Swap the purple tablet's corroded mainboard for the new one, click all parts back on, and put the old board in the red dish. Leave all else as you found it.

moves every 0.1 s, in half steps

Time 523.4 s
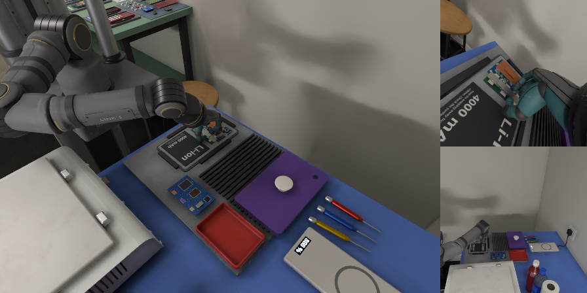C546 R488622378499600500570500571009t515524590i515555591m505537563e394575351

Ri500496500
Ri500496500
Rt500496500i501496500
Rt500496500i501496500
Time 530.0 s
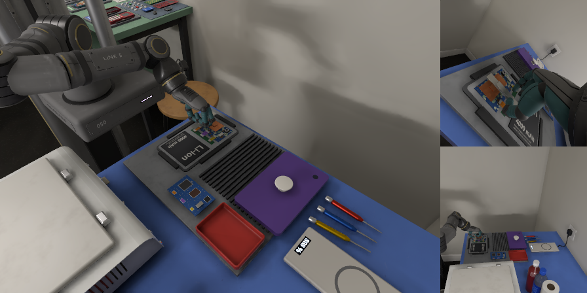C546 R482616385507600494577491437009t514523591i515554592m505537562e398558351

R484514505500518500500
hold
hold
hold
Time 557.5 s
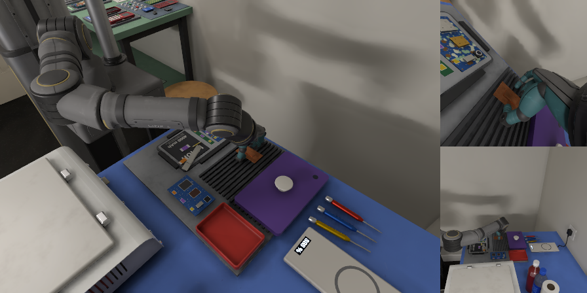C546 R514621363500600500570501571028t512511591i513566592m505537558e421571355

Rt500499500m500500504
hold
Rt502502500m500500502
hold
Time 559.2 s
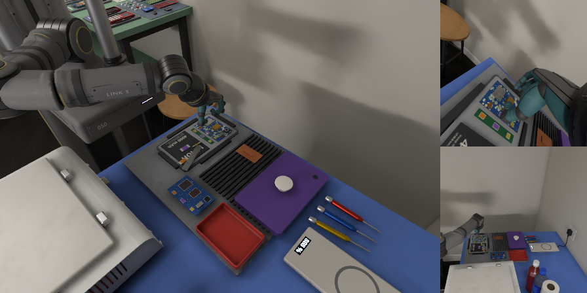C546 R489617392500600499570501571020t513516590i514561591m505537562e397563351

R485512517e490504499
Re496504500
R498502502502500500500
hold
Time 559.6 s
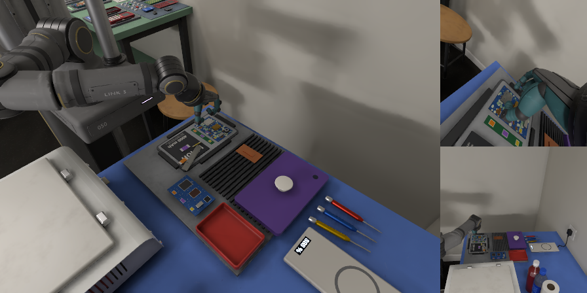C546 R487618394500600500570500572019t513517590i514562591m505537562e396563351

hold
hold
R500508498
R500518498
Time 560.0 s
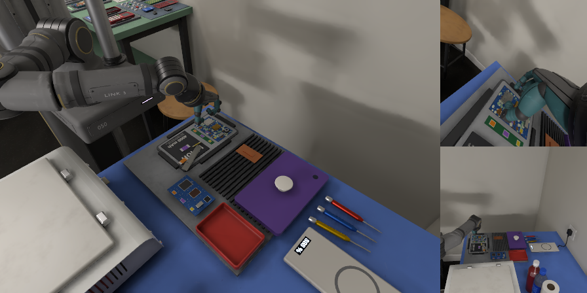C546 R487619394500600500570500572019t513517590i514562591m505537562e396564351

R500522498
R500520498
hold
hold
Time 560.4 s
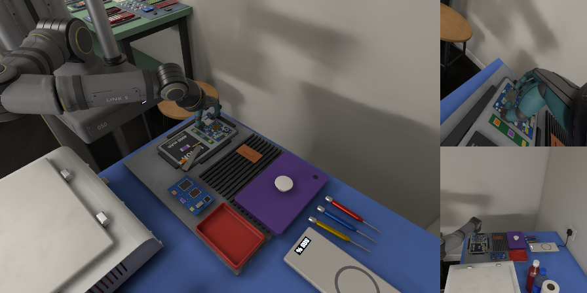C546 R487622394500600500570500572019t513517590i514562591m505537562e396565351

hold
Rt500503500i500497500
Rt501505500i501495500
hold
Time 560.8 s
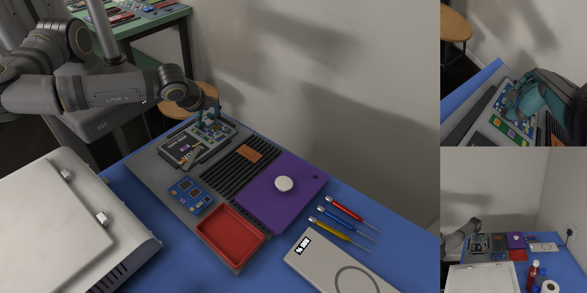C546 R487622394500600500570500572015t514520590i514558591m505537562e396565351

Ri501495500
Ri500495500
R500500500t500497500i500495500
Rt500502499i500497499
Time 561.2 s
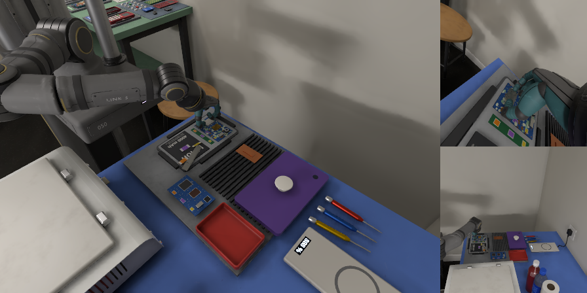C546 R487622394500600500570500572013t514520591i514555592m505537562e396565351

Rm500500498
Rt500504499i501496498
Rt500504499m500500498
Ri501494498m500500498
Rt500504499i501493498
Rt500505498i501493497
hold
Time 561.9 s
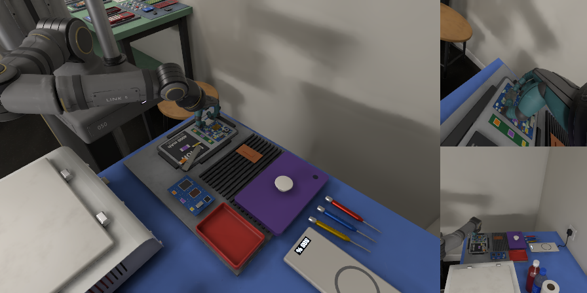C546 R487622394500600500570500572012t514522591i514556592m505537559e396565351

Rt500506497i501492496m500500499
hold
Rt501508497i502490496m500500499
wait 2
Rt501510496i502489495m500500499
hold
Rt501511495i502488494m500500498
hold
Rt501512495i502486493
hold
Rt501513494
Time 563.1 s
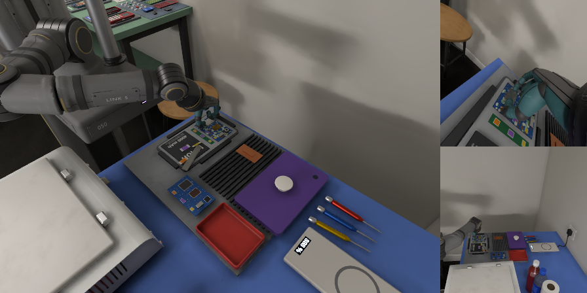C546 R487622394500600500570500571012t514522591i515556592m505537556e396565351

Rt501514494i503485492m500501499
hold
Rt501515493i503484491
hold
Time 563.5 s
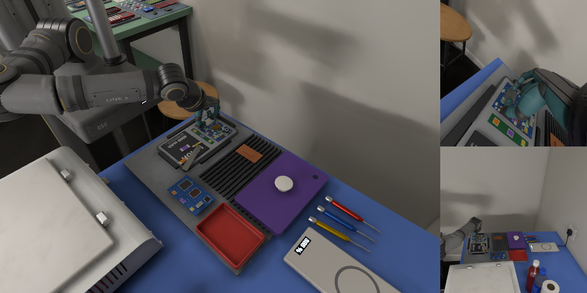C546 R487622393500600500570500571012t515522591i518555592m505538555e396565351

Rt500516493i500483491m500500499
Rt500517492i498483490
hold
Rt501518491i499482490m500500499
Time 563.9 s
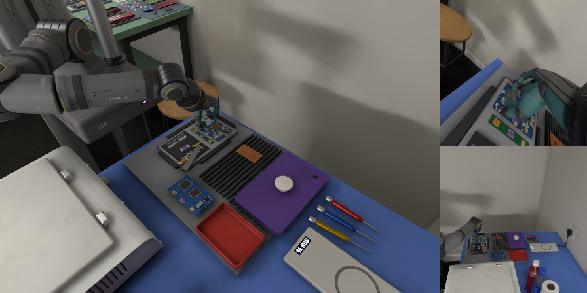C546 R487622394500600500570500571012t514522591i516555592m505538554e396564351

Rt503519490i502481489
hold
R500498498t504520489i503480488
R500492498
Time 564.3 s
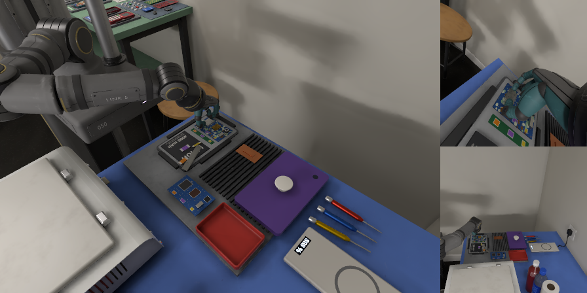C546 R487622394500600500570500572012t514522591i517555592m505538554e396565351

R500484498
R500476498
R500480500t503521488m500500499
hold
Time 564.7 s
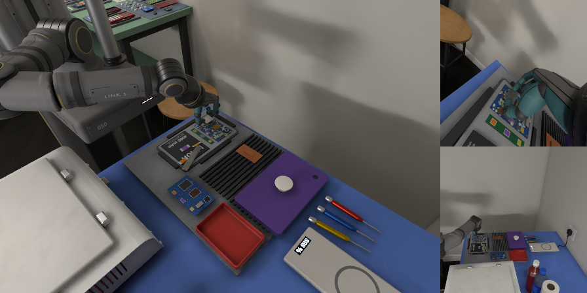C546 R487619394500600500570500572012t515521592i515555592m505538554e396563351

R500494500
hold
hold
hold
R505492486t502520489i504481490
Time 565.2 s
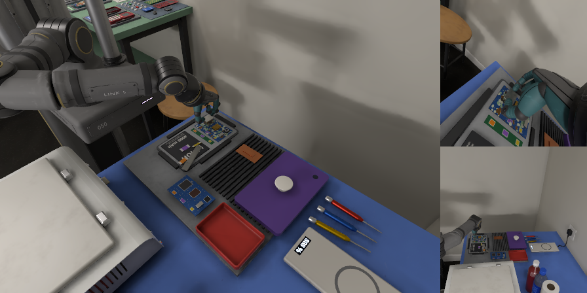C546 R487618394500600500570500572012t515522592i515555592m505538553e396563351

R512488471500498500500t501516491i502485492
R523488441500496500500t501513493i502487494
R535492416500492500500t501511494i502489495
R542496396500492500500t501510494i502490495
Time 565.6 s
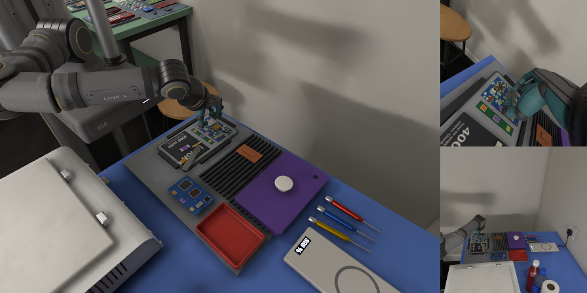C546 R490616386500600500568500573012t515522592i514555592m505538553e397564351

R544498388498492500500t501509495i502491496
R544500386498492500500t500508495i501492496
R542502392498492500500t500507496
R535510412500494500500i501492497
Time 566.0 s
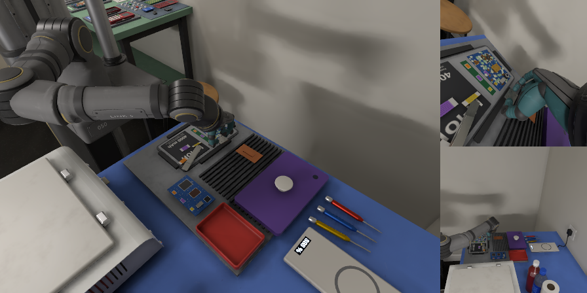C546 R497616367500600500565500576012t515522591i514556592m505538553e405567351

R523520437500496500500t500506497
R514524465
R507522484t500504498i501494497
R502514494t500501499i500498499
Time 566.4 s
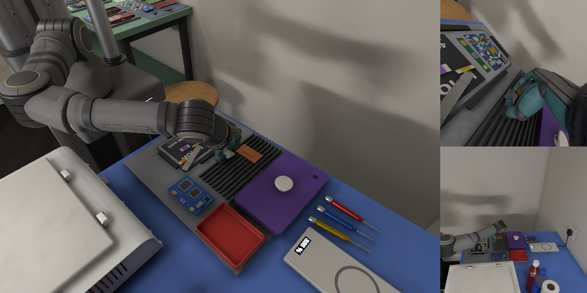C546 R501620359500600500563500577012t515522590i514556593m505538553e410569352

R500508498t500499500i500501500
Rt500498500
Rt500497500i500502500
Rt499495500i499505499m500500502
